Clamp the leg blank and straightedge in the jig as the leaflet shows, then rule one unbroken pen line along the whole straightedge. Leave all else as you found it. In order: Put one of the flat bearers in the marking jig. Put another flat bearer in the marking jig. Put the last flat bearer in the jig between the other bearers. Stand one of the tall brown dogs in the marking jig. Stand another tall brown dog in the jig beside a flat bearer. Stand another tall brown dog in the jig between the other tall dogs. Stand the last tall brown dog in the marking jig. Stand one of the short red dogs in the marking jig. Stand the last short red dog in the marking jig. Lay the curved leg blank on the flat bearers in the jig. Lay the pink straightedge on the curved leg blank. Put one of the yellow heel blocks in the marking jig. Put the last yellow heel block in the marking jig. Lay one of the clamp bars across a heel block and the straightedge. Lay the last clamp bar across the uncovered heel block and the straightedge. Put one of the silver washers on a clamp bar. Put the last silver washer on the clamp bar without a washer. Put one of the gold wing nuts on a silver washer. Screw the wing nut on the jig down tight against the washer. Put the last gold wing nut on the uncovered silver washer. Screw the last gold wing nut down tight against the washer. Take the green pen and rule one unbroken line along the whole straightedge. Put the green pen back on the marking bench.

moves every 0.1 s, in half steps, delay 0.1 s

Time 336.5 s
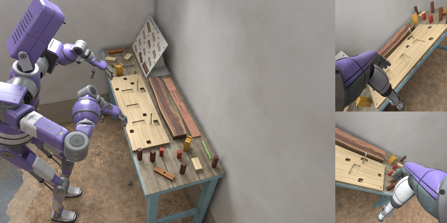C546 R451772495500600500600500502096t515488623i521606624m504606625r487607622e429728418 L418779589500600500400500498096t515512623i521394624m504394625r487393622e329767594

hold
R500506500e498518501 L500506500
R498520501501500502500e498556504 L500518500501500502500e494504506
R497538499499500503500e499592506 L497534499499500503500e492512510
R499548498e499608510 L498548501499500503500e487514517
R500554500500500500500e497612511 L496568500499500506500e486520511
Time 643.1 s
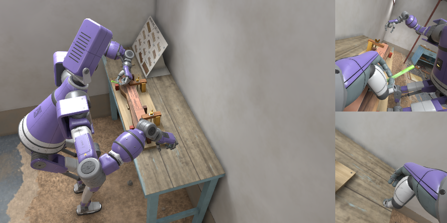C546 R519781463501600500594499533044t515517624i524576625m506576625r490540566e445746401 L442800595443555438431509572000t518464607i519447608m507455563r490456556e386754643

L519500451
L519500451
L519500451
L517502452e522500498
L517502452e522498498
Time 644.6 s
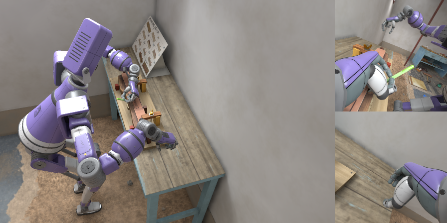C546 R519781463500600500594499533044t515517624i524576625m506576625r490540566e445746401 L456800557443555438431509572000t519464607i519447608m507455563r490456556e406759639

L517500452e534516486
L519500451
L519500451
L517502452
L517502452
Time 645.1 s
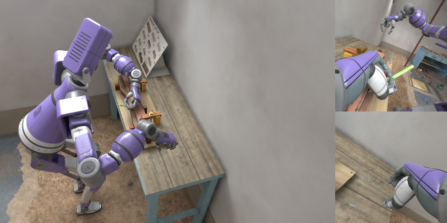C546 R519781463501600500594499533044t515517624i524576625m506576625r490540566e445746401 L461800545443555438431509572000t519464607i519447608m507455563r490456556e414762635

L519502451
L519500451
L518500454
L519500451
L519502451
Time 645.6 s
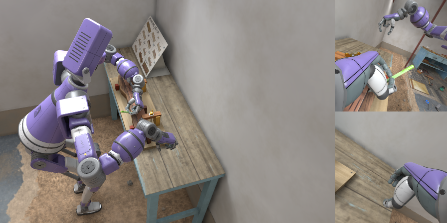C546 R519781463501600500594499533044t515517624i524576625m506576625r490540566e445746401 L465800532443555438431509572000t519464607i519447608m507455563r490456556e424764630

L519502451
L519502451
L517500452
L519500451
L517502452
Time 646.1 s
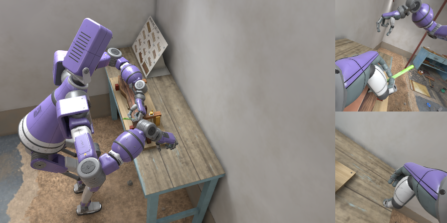C546 R519781463501600500594499533044t515517624i524576625m506576625r490540566e445746401 L470800520443554438431509572000t519464607i519447608m507455563r490456556e433766622

L519502451
L519500451
L520500452
L519500451
L519502451
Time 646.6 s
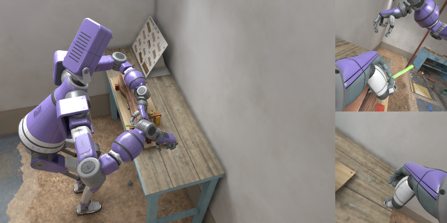C546 R519781463501600500594499533044t515517624i524576625m506576625r490540566e445746401 L475800507443555438431509572000t519464607i519447608m507455563r490456556e442767613

L519500451e531498462
L516500457e527496464
L514500461500500500500t499481488
L510502470
L508502479
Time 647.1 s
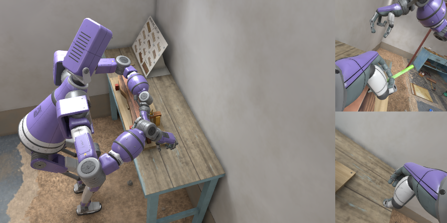C546 R519781463501600500594499533044t515517624i524576625m506576625r490540566e445746401 L478800496443555438431509572000t519464607i519447608m507455563r490456556e448767604

L505500490
hold
hold
hold
L502502496
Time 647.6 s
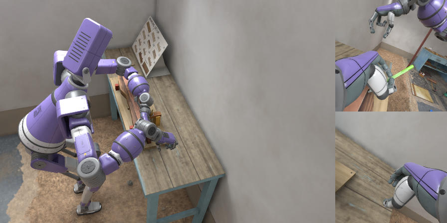C546 R519781463501600500594499533044t515517624i524576625m506576625r490540566e445746401 L479800495443555438431509571000t519464607i519447608m507455563r490456556e449767603

L503502493
L504502491
L503500493
L501492494
L498484497
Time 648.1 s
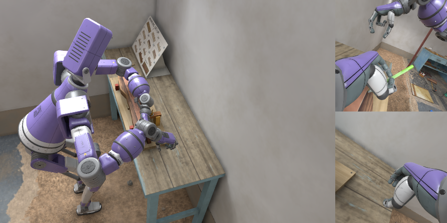C546 R519781463501600500594499533044t515517624i524576625m506576625r490540566e445746401 L479800493443555438431509571000t518464607i519447608m507455563r490456556e450766602

L492476495
L488472496
L492468498
L497466499e503472505
L500456500e505466504
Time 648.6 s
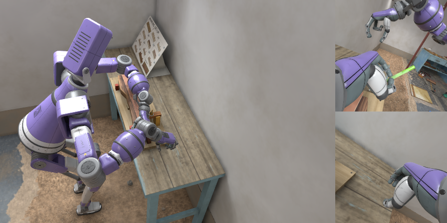C546 R519781463501600500594499533044t515517624i524576625m506576625r490540566e445746401 L478793493443554438431509572000t517464607i519446608m507455563r490456556e451761603

L500444500e505460504
L498438501e503460505
L500442500e504460502
L499456498
L499470498
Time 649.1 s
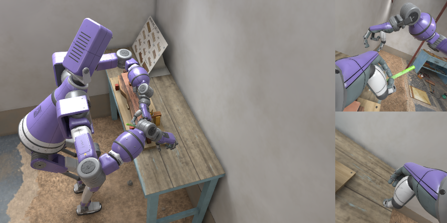C546 R519781463500600500594499533044t515517624i524576625m506576625r490540566e445746401 L478779493443555438431509572000t517464607i519446608m507455563r490456556e451752604

L500484500
hold
hold
hold
B500499500
B501496500
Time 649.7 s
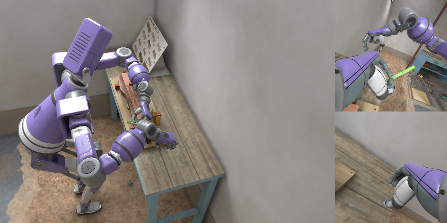C546 R519781463501600500594499533044t515517624i524576625m506576625r490540566e445746401 L478777493443554438431509572000t517464607i519446608m507455563r490456556e452751604

B501492500
B502487500
B502482500
B503479500
B503475500
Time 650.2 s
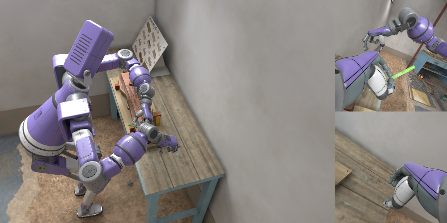C546 R522781457501600500594499533044t515517624i524576625m506576625r490540566e448746394 L481777486443554438431509572000t517464607i519446608m507455563r490456556e455751598

B504472500
Lt502481487i504517487 B504469500
B505466500
B505464500
B505461500
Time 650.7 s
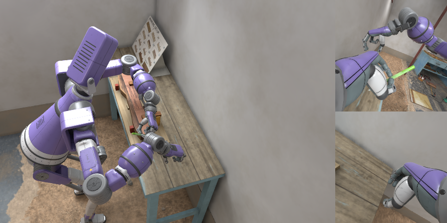C546 R530781442501600500594499533044t515517624i524576625m506576625r490540566e456746380 L489777472443554438431509572000t517464607i519446608m507455563r490456556e462751583

B505460500
B505460499
B506460499
B506461500
B505461500
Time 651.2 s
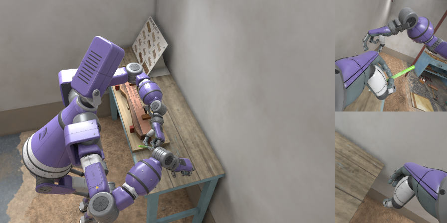C546 R540781423500600500594499533044t515517624i524576625m506576625r490540566e465746361 L498777453443554438431509572000t517464607i519446608m507455563r490456556e472751565

B505462500
B505464500
B505467500
B504469500
B503472500
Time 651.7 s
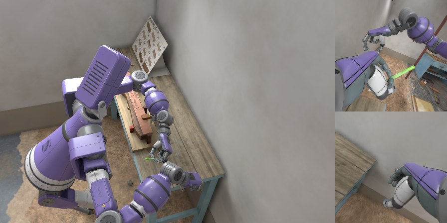C546 R548781407500600500594499533044t515517624i524576625m506576625r490540566e474746345 L507777437443554438431509572000t517464607i519446608m507455563r490456556e481751549

B503475500
B503479500
B502484500
B502489500
B501493500
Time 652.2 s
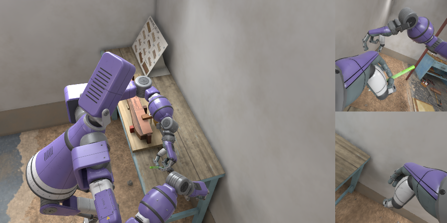C546 R553781398500600500594499533044t515517624i524576625m506576625r490540566e478746336 L511777428443554438431509572000t517464607i519446608m507455563r490456556e485751539

hold
hold
hold
L509506511504496500500
L521514522509490499500
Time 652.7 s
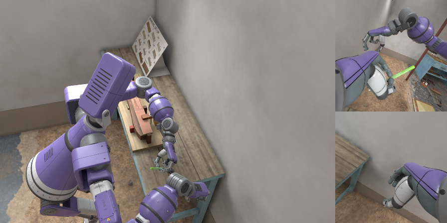C546 R553781398501600500594499533044t515517624i524576625m506576625r490540566e478746335 L512777428444555438430508571000t517464607i519446608m507455563r490456556e485750539

L533524538515484498500
L541532552521478496500
L552538562526474496500
L557540566527470495500e487432510
L558542568530470496500e489430502
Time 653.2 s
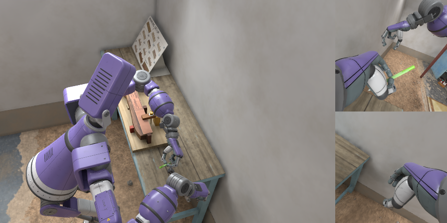C546 R553781398501600500594499533044t515517624i524576625m506576625r490540566e478746335 L524786441457567440418499557000t517464607i519446608m507455563r490456556e482740543

L558542568530470496500e491430494
L556542564528472497500
L557542566530472496500
L560542567530470496500
L559544565529470494500
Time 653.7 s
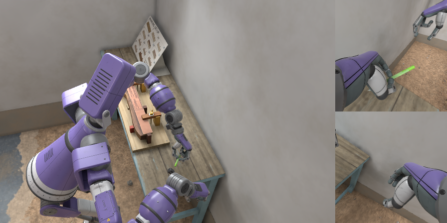C546 R553781398501600500594499533044t515517624i524576625m506576625r490540566e479746335 L540798458474583450406490532000t517464607i519446608m507455563r490456556e482725539

L559544565529470494500e513454448
L557544566530470496500e517470447
L558542563528470497500e520484448
L558544563530470496500e522498449
L560544564530470496500e525516457
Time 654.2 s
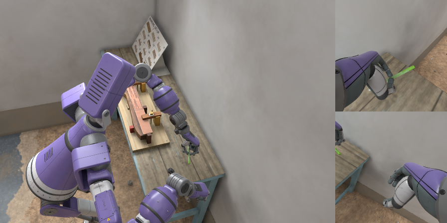C546 R553781398500600500594500533044t515517624i524576625m506576625r490540566e478746335 L555809476489594468401490504000t517464607i519446608m507455563r490456556e486719527

L560546564530470496500e525538473
L559544562529472494500e522552486
L559546562529472494500e526570489
L555542555526472496500e522572489
L546538549524474497500e516572488
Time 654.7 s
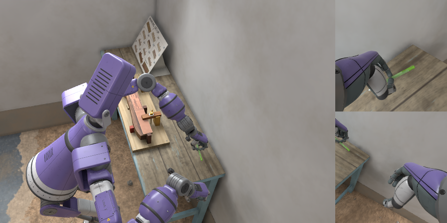C546 R553781398501600500594499533044t515517624i524576625m506576625r490540566e478746335 L571820493498600491403496477000t517464607i519446608m507455563r490456556e491733523

L533530534518482498500e511560491
L524520523512488497500e507546493
L512512512
hold
hold
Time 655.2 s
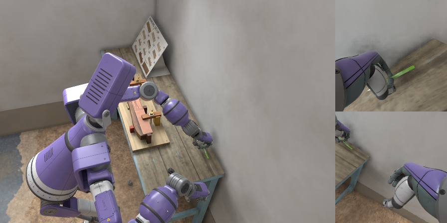C546 R553781398501600500594499533044t515517624i524576625m506576625r490540566e478746335 L577825499500600500406500467000t517464607i519446608m507455563r490456556e493742522

hold
hold
Li504517488
L500504500
L500510500e499512503
L499512498e500518504
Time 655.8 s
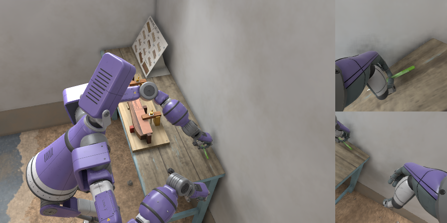C546 R553781398501600500594499533044t515517624i524576625m506576625r490540566e478746335 L576826498500600500405500467000t517463607i519446608m507455563r490456556e493743522

L500512500e499518506
L500512500501500502500e501520502
L500512500e499520503
L499512498e499518503
L500510500e498514504
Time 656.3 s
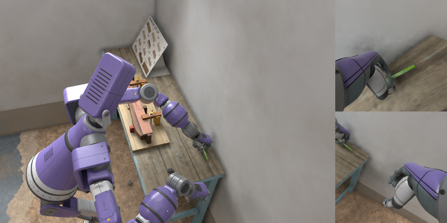C546 R553781398500600500594499533044t515517624i524576625m506576625r490540566e478746335 L576828498500600500406500467000t517463606i519446609m507455563r490456556e493748523

L500512500e498518504
L500512500e498518504
L500512500i504519485e499520503
L499512498e498516501
L500500500e501496497
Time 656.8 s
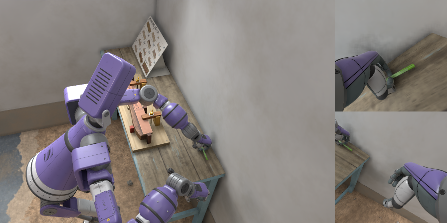C546 R553781398501600500594499533044t515517624i524576625m506576625r490540566e478746335 L577830499500600500406500467000t517463605i519446609m507455563r490456556e492752524

hold
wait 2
L499500498
hold
Lt502490495i502511492
Lt500499500i500501500
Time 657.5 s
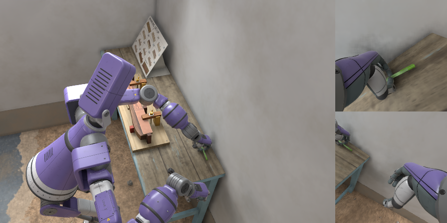C546 R553781398500600500594499533044t515517624i524576625m506576625r490540566e478746335 L576830498500600500406500467000t517463605i519446609m507455563r490456556e492750523

Lt500501500i500499500
Lt500502500i500498500
Lt500502500i500498500
Lt500503500i500497500
Lt500508500i499490499m500501504r500502503
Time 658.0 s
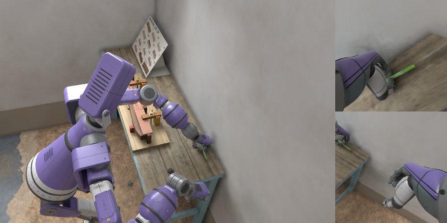C546 R553781398500600500594499533044t515517624i524576625m506576625r490540566e478746335 L576830498500600500405500467001t517465606i519443609m507455563r490456556e492750523

Lt501508502i499489499m500501507r500501505
Lt501504501i499494499m500501507r500501505
Lm500500506r500501505
L497494499r500501505
L492480498i500501500m500500503r500501504e494494518
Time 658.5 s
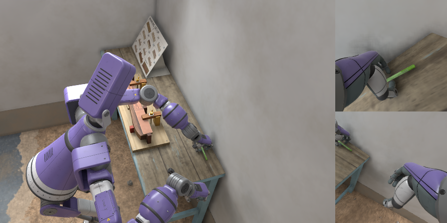C546 R553781398500600500594499533044t515517624i524576625m506576625r490540566e478746335 L576830498500600500405500467012t517472607i518434608m507457572r490459563e492750523

L485458495r500501502e491480527
L479440492
L472420489
L467410488
L467406488
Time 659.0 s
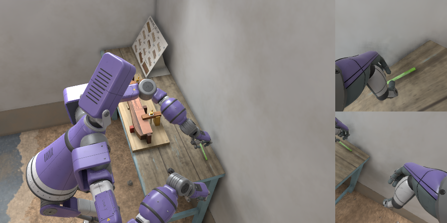C546 R553781398500600500594499533044t515517624i524576625m506576625r490540566e478746335 L571816496500600500406500467011t518472607i518434608m507457574r490460566e489740531

L469416488e481442519
L475432490e484450512
L482454494e490466506
L491472496
L496488498
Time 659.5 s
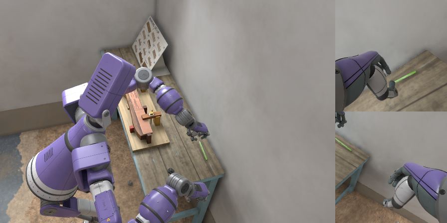C546 R553781398501600500594499533044t515517624i524576625m506576625r490540566e478745335 L565798494500600500406500467011t518472607i518434608m507457574r490460566e486729534

hold
L500500500
hold
hold
hold
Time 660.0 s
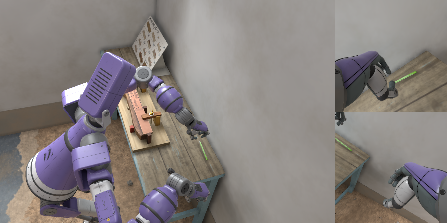C546 R553781398500600500594499533044t515517624i524576625m506576625r490540566e478745335 L565797494500600500405500467011t518472607i518434608m507457574r490460566e486729534

hold
hold
hold
hold
hold
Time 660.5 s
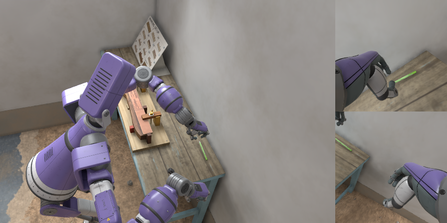C546 R553781398500600500594499533044t515517624i524576625m506576625r490540566e478745335 L565797494500600500405500467011t518472607i518434608m507457574r490460566e486729534

done
